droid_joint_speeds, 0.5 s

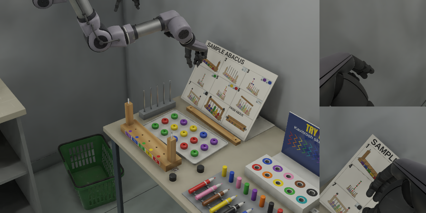R joints 13 -2 86 14 -65 -25, 553 -217 240, 1 0 -100, 92 39 1, 18, tips 15 30 124, 22 63 125, 5 64 125, -11 40 66, -27 37 59. L joints -10 19 121 13 -73 10, 425 337 315, 0 0 -100, -100 0 0, 96, tips 15 12 123, 26 -105 124, 5 -106 125, -16 -106 122, -40 -102 103. Torso joints 733. Base. Camera -143 -1648 1073, 29 78 -55, 93 -36 0

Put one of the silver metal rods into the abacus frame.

[-0.11, 0.00, -0.02, 0.36, -0.12, -0.71, 0.81, 0.000, 0.000, 0.000, 0.000, 0.000, 0.000, 0.000, 0.000, 0.000, 0.000, 0.000, 0.000, 0.000, 0.000, 0.000, 0.00, 0.00, 0.00, 0.00, 0.00, 0.00, 0.00, 0.000, 0.000, 0.000, 0.000, 0.000, 0.000, 0.000, 0.000, 0.000, 0.000, 0.000, 0.000, 0.000, 0.000, 0.000, 0.000, 0.000, 0.000, 0.000]
